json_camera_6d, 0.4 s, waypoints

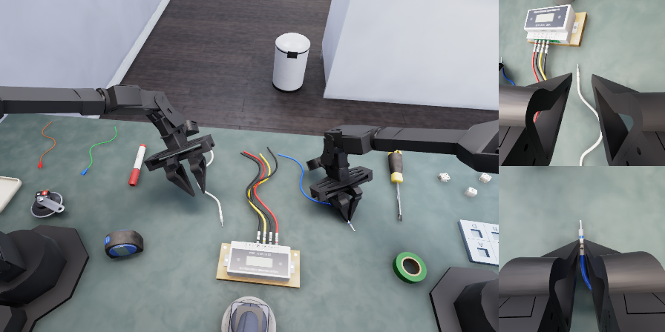R 234 122 677, 22 91 34, -90 32 -28, 4. L -116 52 622, 36 87 33, -92 29 25, 24. Camera 627, 1 -60 -80
{"right": {"position": [0.234, 0.122, 0.677], "rotation": [0.368, 0.247, -0.897, -0.904, 0.321, -0.283], "gripper": 0.004}, "left": {"position": [-0.116, 0.052, 0.622], "rotation": [-0.118, 0.393, -0.912, -0.924, 0.293, 0.245], "gripper": 0.024}}

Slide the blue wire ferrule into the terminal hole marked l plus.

{"right": {"position": [0.215, 0.107, 0.658], "rotation": [0.324, 0.254, -0.911, -0.927, 0.278, -0.252], "gripper": 0.000}, "left": {"position": [-0.116, 0.052, 0.622], "rotation": [-0.117, 0.393, -0.912, -0.924, 0.292, 0.245], "gripper": 0.024}}
